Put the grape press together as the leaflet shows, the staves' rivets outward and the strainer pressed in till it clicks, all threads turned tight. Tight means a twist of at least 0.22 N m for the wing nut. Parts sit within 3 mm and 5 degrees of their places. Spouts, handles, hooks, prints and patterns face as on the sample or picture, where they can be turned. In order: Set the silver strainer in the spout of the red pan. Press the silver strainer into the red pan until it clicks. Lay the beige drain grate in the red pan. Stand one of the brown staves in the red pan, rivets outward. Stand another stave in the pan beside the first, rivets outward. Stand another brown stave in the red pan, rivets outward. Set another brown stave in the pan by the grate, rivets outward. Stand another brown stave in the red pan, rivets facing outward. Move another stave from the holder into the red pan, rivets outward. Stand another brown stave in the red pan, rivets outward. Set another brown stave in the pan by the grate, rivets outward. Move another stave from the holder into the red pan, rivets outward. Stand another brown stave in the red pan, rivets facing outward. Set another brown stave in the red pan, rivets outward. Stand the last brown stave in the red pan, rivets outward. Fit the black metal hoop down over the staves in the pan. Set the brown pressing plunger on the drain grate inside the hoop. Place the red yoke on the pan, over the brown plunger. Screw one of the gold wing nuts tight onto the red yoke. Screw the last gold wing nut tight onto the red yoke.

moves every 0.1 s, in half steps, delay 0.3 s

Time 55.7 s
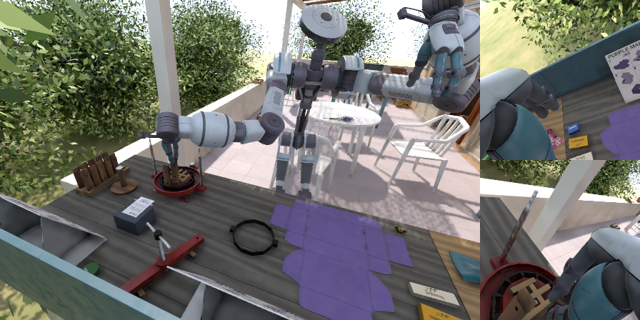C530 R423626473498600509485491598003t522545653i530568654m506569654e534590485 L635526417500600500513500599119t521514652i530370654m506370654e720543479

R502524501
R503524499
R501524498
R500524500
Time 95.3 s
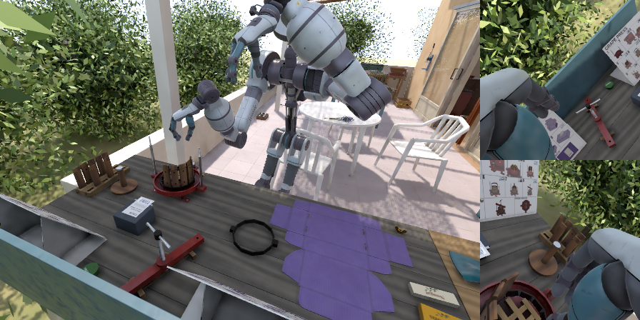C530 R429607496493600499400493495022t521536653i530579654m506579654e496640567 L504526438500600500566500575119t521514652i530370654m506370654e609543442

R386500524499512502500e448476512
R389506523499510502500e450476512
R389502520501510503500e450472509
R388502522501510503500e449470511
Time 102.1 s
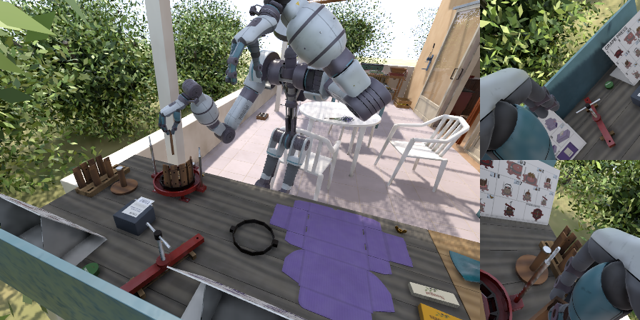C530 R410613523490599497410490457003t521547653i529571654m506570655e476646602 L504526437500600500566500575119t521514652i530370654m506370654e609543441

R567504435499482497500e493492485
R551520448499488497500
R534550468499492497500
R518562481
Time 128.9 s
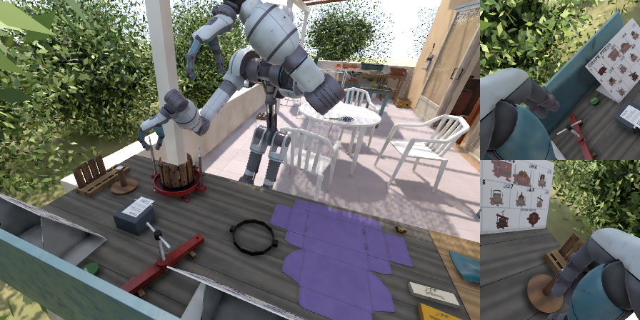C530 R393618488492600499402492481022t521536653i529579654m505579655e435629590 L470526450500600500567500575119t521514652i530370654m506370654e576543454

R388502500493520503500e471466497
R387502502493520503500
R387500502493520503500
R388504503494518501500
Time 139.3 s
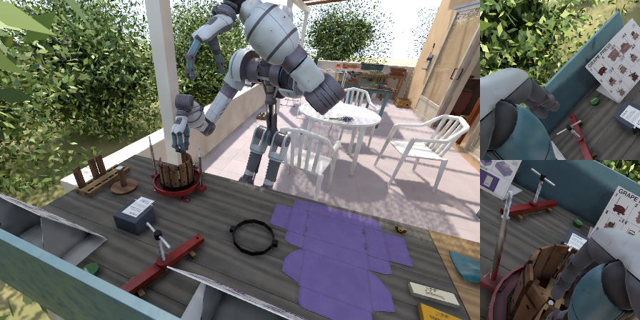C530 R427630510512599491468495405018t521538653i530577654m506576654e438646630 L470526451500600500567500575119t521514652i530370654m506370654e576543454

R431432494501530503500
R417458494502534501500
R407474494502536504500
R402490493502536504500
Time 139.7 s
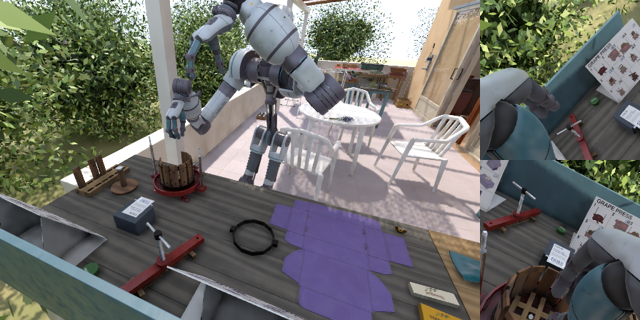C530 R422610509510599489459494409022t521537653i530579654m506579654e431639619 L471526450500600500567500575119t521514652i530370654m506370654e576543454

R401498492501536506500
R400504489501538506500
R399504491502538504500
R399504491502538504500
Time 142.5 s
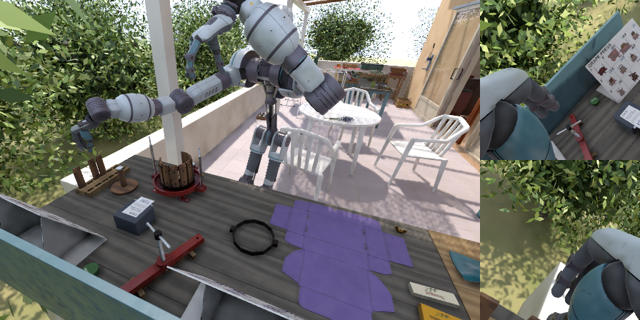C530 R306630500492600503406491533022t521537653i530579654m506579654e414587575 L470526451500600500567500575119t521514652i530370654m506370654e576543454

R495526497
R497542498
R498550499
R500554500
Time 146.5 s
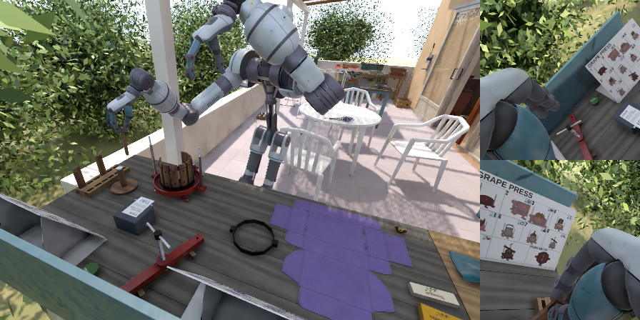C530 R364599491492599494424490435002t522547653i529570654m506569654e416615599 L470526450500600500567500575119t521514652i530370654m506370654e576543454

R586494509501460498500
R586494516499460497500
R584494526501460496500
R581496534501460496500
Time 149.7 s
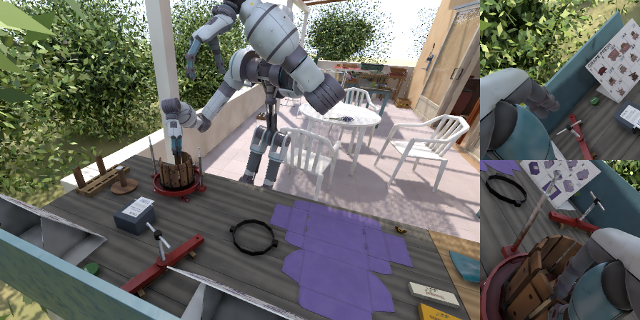C530 R418638512499600492522493403002t522547653i529570654m506569654e431641635 L470526451500600500567500575119t521514652i530370654m506370654e576543454

Ri500501500m500501500
R500500500
Rt500500499i500501500m500502500
R500494500t500499500i500501500
R500478500t500495500i500505500m500506500
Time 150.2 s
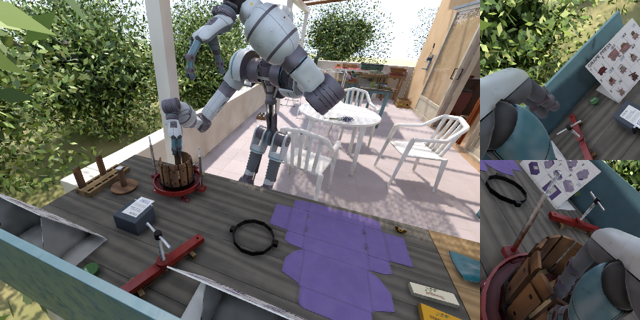C530 R418638512499600492522493403005t521544653i530571654m506570654e431641635 L470526450500600500567500575119t521514652i530370654m506370654e576543454

R500456500t500492500i500508500m500508500e489488480
R500430500t500494500e480480469
R496412499501504498500i500503500e471472461
R484402499501514498500e467466460
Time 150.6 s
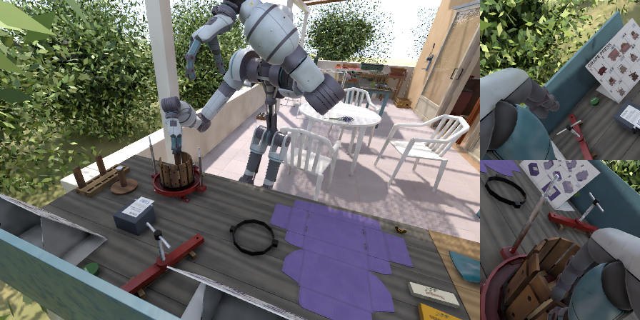C530 R418635512499600492522493403011t521542653i530574654m506574654e430641635 L470526450500600500567500575119t521514652i530370654m506370654e576543454

R471402500500526500500e467464460
R457418499500534500500e473468469
R447442500501538498500e478476475
R438460498500540500500
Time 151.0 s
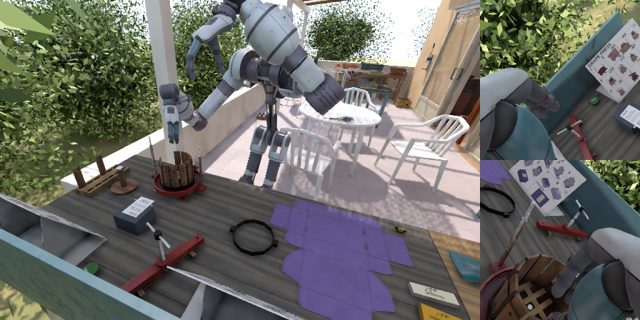C530 R416616512499600492516493402021t521537653i530579654m506579654e425636628 L470526450500600500567500575119t521514652i530370654m506370654e576543454

R433476498500540500500
R429486497500538500500
R428494499499538502500
R428500499499540502500
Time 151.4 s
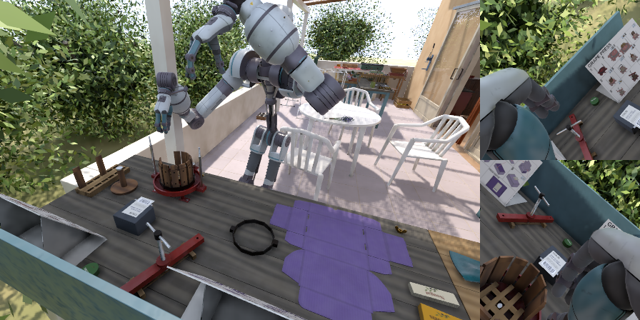C530 R404605512498600493488493401021t521537653i530579654m506579654e420630622 L470526450500600500567500575119t521514652i530370654m506370654e576543454

R426504498501540503500
R426504498501540503500
R426504498500540500500
R426504498500540500500
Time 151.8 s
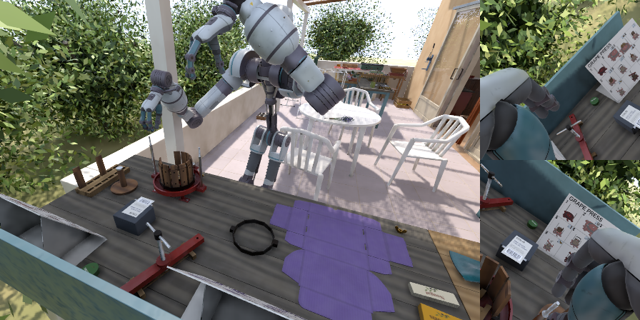C530 R389603512497600493460493409021t521537653i530579654m506579654e418628621 L470526451500600500567500575119t521514652i530370654m506370654e576543454

R426504498501540503500
R428504499501538503500
R428504499501538503500
R426502498499540502500
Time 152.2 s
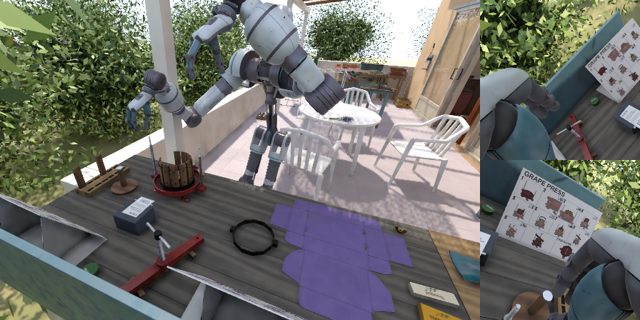C530 R374604511495600495436493424021t521537653i530579654m506579654e417625618 L470526450500600500567500575119t521514652i530370654m506370654e576543454

R426504498501540503500
R427504496501540503500
R427506496501540503500
R427506496501540503500
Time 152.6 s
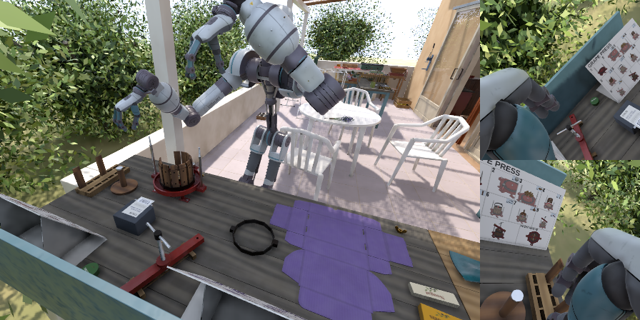C530 R358604511494600496417493445021t521537653i530579654m506579654e415622613 L470526451500600500567500575119t521514652i530370654m506370654e576543454

R426504498501538503500
R426504498501538503500
R426504498501540503500
R427506496501540503500
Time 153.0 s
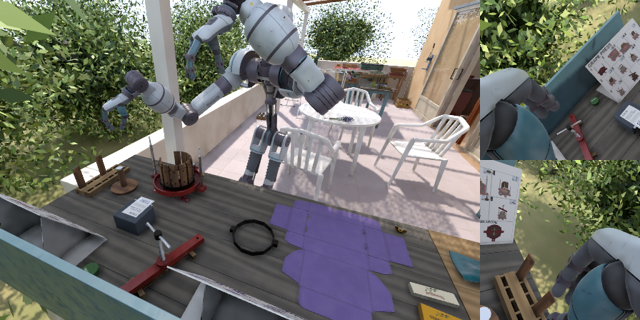C530 R343604510493600498405493471021t521537653i530579654m506579654e414617606 L470526450500600500566500575119t521514652i530370654m506370654e576543454

R427506496501540503500
R427516496501540503500
R429526497501538503500
R436548497501534503500
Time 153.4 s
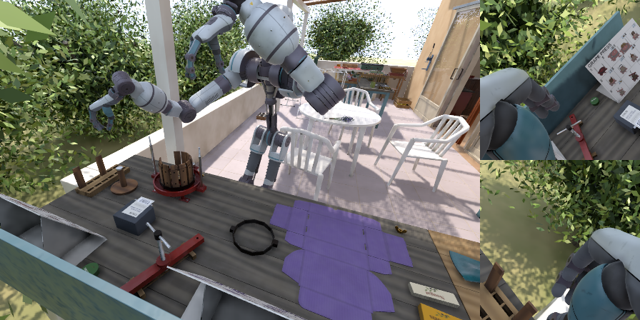C530 R327605510492600500400492500021t521537653i530579654m506579654e412609597 L470526450500600500567500575119t521514652i530370654m506370654e576543454

R445568499501530503500
R464586499502520501500
R482590497501510503500
R493578500501504503500
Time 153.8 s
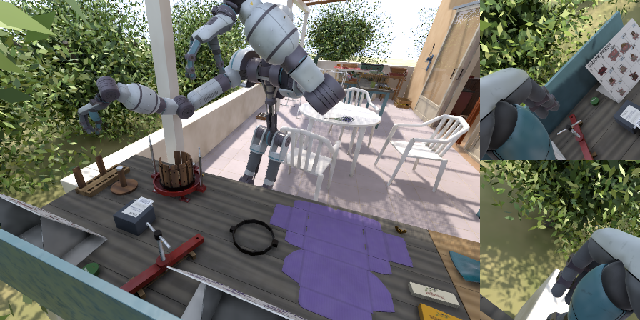C530 R314612510492600502404492526021t521537653i530579654m506579654e411600588 L470526450500600500566500575119t521514652i530370654m506370654e576543454

R499558502
R500526500
hold
hold
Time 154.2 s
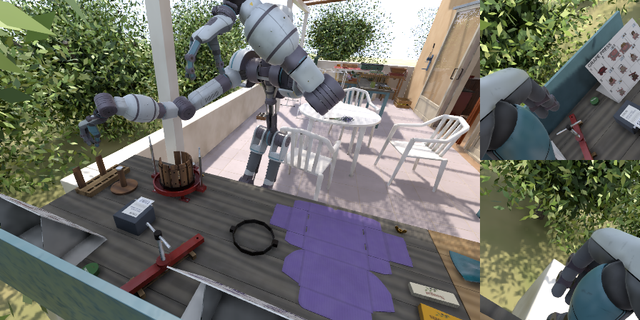C530 R310627509492600503406491533021t521537653i530579654m506579654e414600585 L470526450500600500567500575119t521514652i530370654m506370654e576543454

hold
R498522499
R499540497
R499550497
R499544497e502506504
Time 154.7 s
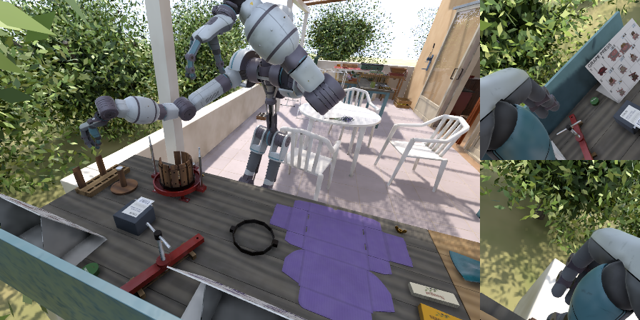C530 R310630509491600503406491533021t521537653i530579654m506579654e414601585 L470526450500600500567500575119t521514652i530370654m506370654e576543454

R500544500
R500544500498500499500i500499500m500498500
R502540501t500504500i500496500m500495500
R500528500
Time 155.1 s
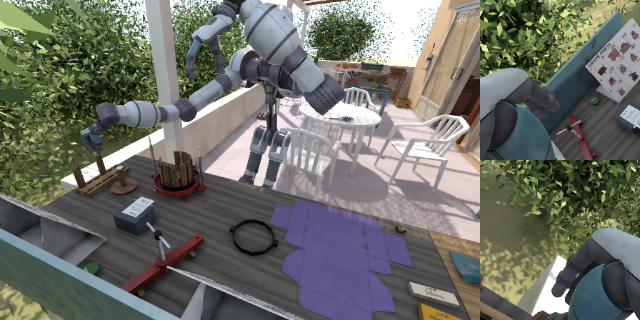C530 R309639509492600503406491533021t521537653i530579654m506579654e415603585 L470526450500600500567500575119t521514652i530370654m506370654e576543454

R500514500i500496500m500495500
Rt500503500i500496500m500495500
R500500500t500503500i500496500m500495500
Ri500496500m500495500
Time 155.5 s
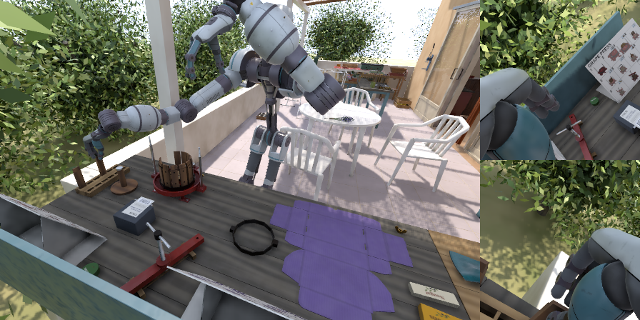C530 R309647509492600503406492533015t521540653i530576654m506575654e416604585 L470526450500600500567500575119t521514652i530370654m506370654e576543454

Rt500503500i500495500m500495500
Rt500503500i500495500m500495500
Rt500499500i500495500m500500499
Rt500503499i500498499m500499499
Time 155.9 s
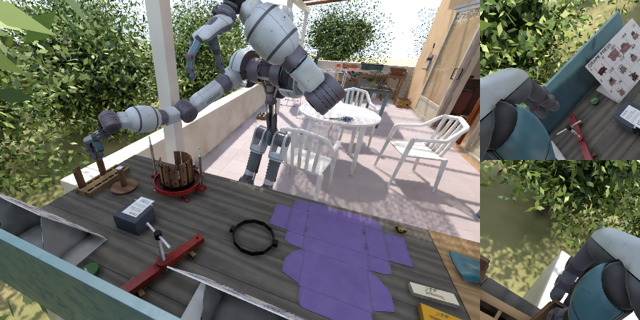C530 R309648509492600503406492533007t522543653i530572654m506570655e416605585 L470526451500600500567500575119t521514652i530370654m506370654e576543454

R500498500t501510497i500496498m501497498
R500482500t502517495i500493496m501495498
R500458500t502517495i500491497m501494498
R501428498i500490496
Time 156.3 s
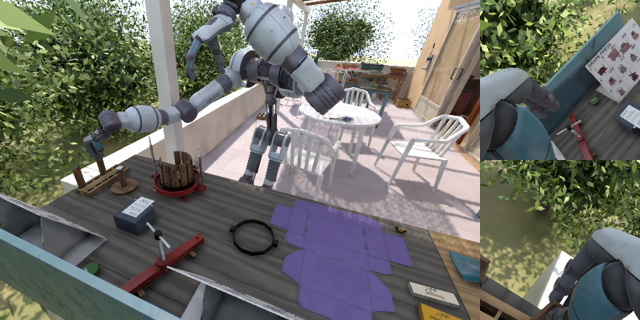C530 R309647509492600503406492533005t521542653i530568655m505568654e416605585 L470526450500600500567500575119t521514652i530370654m506370654e576543454

R505408496m500494497
R517400485
R533404474t501515495
R554422457
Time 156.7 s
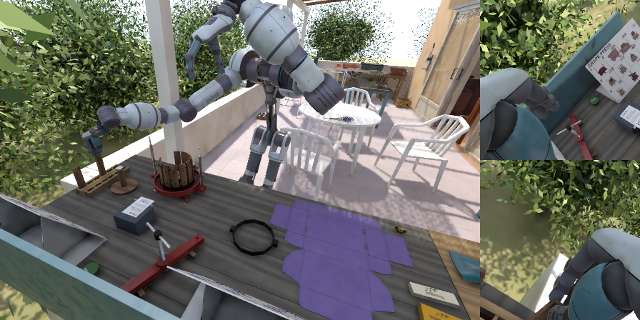C530 R309640509492600502406492533002t522545653i530568654m506567655e415603585 L470526450500600500567500575119t521514652i530370654m506370654e576543454

R569440443502502501500
R580458434
R585468430501502498500e526490455
R588472432e530492457
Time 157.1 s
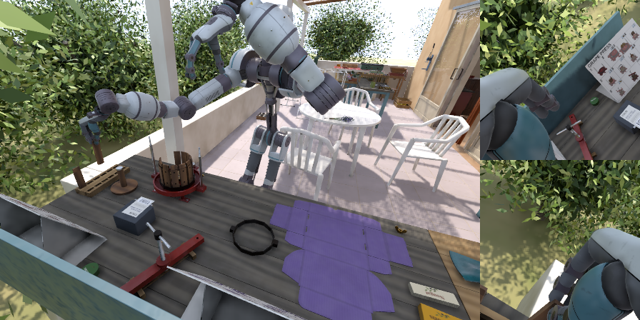C530 R316620504492600502406492533002t522545653i530568654m506567654e415599582 L470526451500600500567500575119t521514652i530370654m506370654e576543454

R591472439e533496459
R598470449e536504466
R604470462
R609472480501502498500
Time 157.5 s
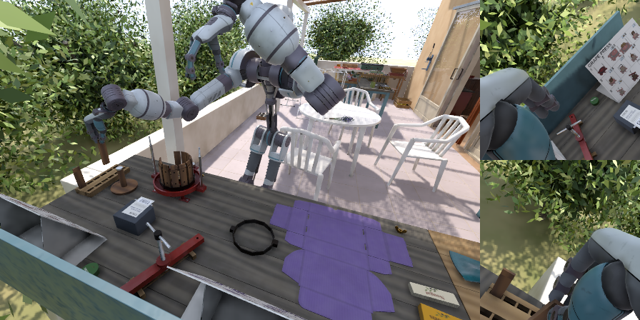C530 R334613490492600503406491534002t522545653i530568654m506567654e421598573 L470526450500600500566500575119t521514652i530370654m506370654e576543454

R608472495e539534486
R598474509e579552467
R586478520e617560450
R586480530501502498500e635556445
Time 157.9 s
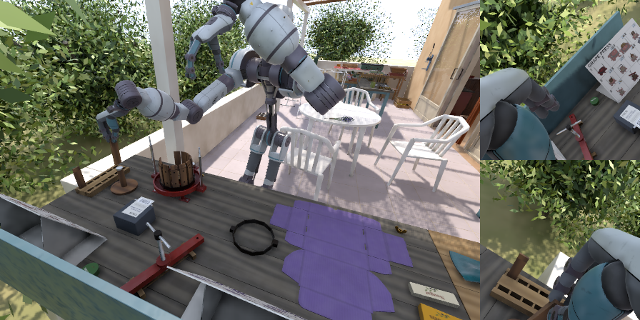C530 R355606482492600502407491535002t522545653i530568654m506567654e429601567 L470526450500600500567500575119t521514652i530370654m506370654e576543454

R594478540e639550453
R598480548e635542462
R596484552504504501500e626534473
R586496547e604530487
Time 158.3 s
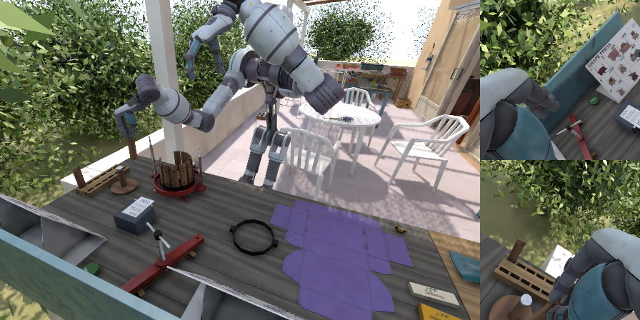C530 R375601485492600501407492535002t522545653i530568654m506567654e450612559 L470526450500600500567500575119t521514652i530370654m506370654e576543454

R570520539e580536504
R549548527e550544522
R529574515e520552541
R512592508e497554554
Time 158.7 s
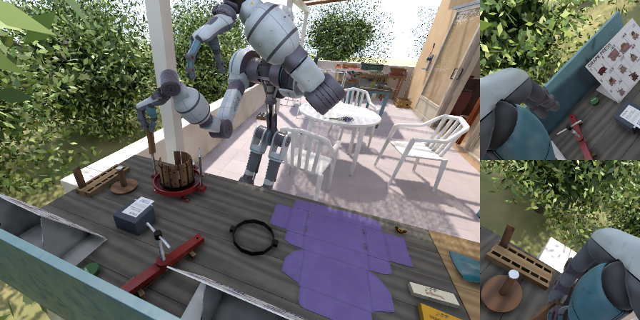C530 R393597493492600501407492536002t522545653i530568654m506567654e476621554 L471526450500600500567500575119t521514652i530370654m506370654e576543454

R504600505e482552561
R501590503e479542556
R500568500e480530542
R500542500e485518526
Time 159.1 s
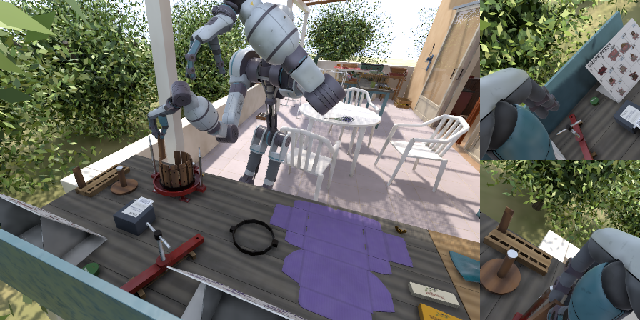C530 R402611498492600503407491537002t522545653i530568654m506567654e482631561 L470526450500600500567500575119t521514652i530370654m506370654e576543454

hold
R500504500
hold
hold
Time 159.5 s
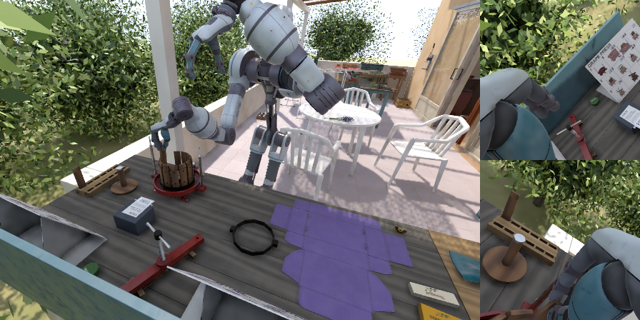C530 R402626499492600503407491537002t522545653i530568654m506567654e478638571 L470526451500600500567500575119t521514652i530370654m506370654e576543454

R494508498502494494500
R486514495504488491500e479498505
R488520496503490492500e475502512
R496522499e483506517
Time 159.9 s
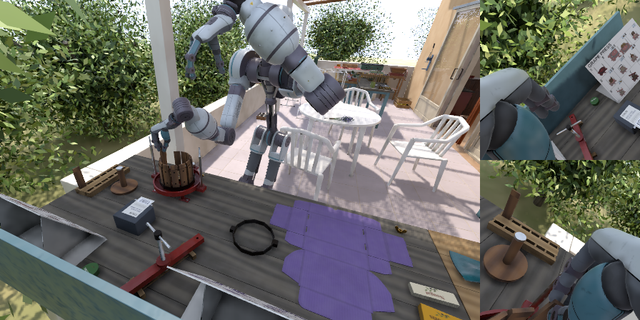C530 R402626499492600503407491537002t522545653i530568654m506567654e478638571 L470526450500600500567500575119t521514652i530370654m506370654e576543454

R500524500e490510518
R500522500e490508518
R502526501e489510516
R500522500e487508518
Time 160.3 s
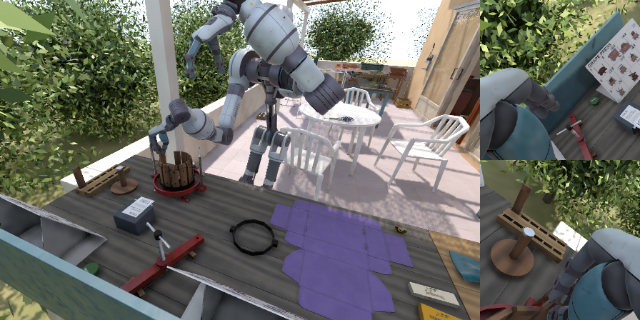C530 R401630498497600505405495531002t522545653i530568654m506567654e474639573 L470526450500600500567500575119t521514652i530370654m506370654e576543454

R500524500e489508516
R500520500t502515495i499491497m500493497e490506515
R500514500e493504510
R500504500
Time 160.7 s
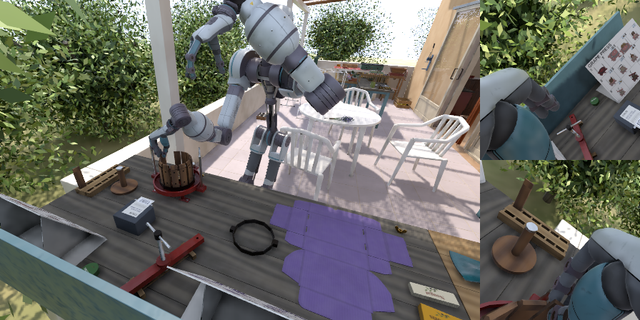C530 R401635498496600505405495531002t522545653i530568654m506567654e472641577 L471526450500600500567500575119t521514652i530370654m506370654e576543454

hold
hold
Rt501511497i500493498m501495498
R500502500t500504499i500498499m500498499
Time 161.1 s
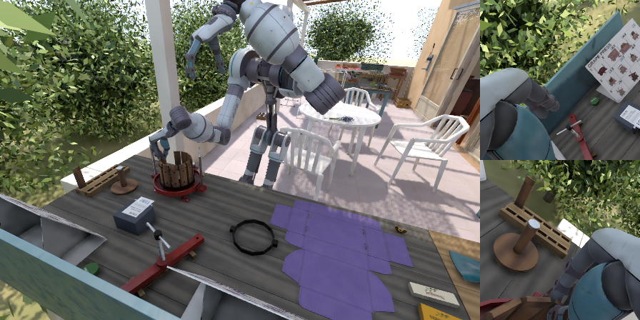C530 R401638498496600504405495531002t522545653i530568654m505567654e470641579 L471526451500600500567500575119t521514652i530370654m506370654e576543454

Rt500499500i500501500m500501500
R500502500
R500500500t500499500i500501500m500501500
R500494500i500501500m500501500
R500478500t500498500i500503500m500503500e514494483
R500458500t500493500i500508500m500509500e524486468
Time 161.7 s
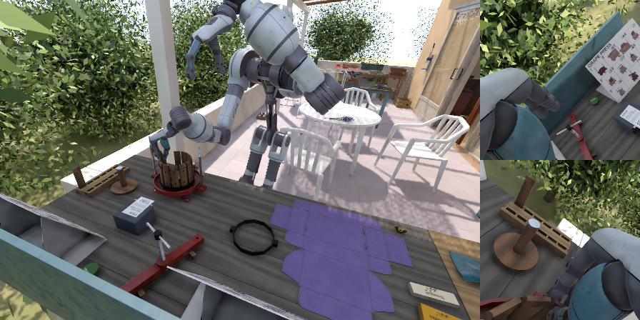C530 R401638498497600504405495531006t522543653i530570655m505568654e470641579 L470526450500600500567500575119t521514652i530370654m506370654e576543454

R501432498t500492500i500508500m500510500e531474451
R500410500t500495500e535462439
R500398500t500499500e536452430
R497394501t500501500m501503500e529446430
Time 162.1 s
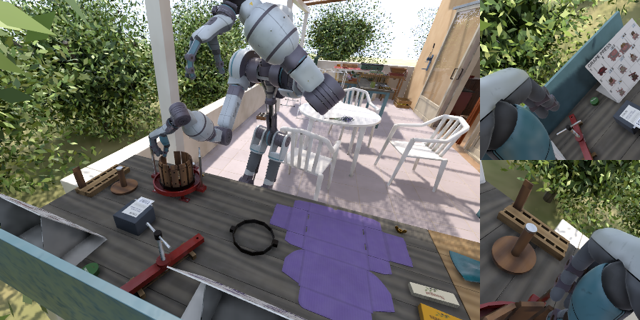C530 R401634498497600504405496531011t522540653i530573655m505572654e473640575 L470526451500600500567500575119t521514652i530370654m506370654e576543454

R490398500e514444437
R478410500501500503500t500501500e496446449
R460436502e472460471
R443462502499500502500e447474492
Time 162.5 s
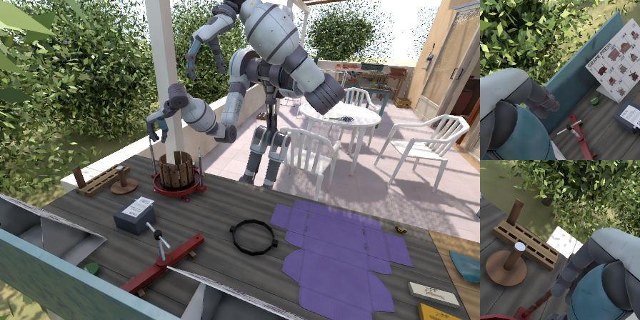C530 R401610498497600504405496531022t522536653i530579655m506579654e480631562 L471526450500600500567500575119t521514652i530370654m506370654e576543454

R420492503496500502500e418488521
R404512502495500504500e396498542
R395528505495500504500e385500557
R395536505495500504500e386498562
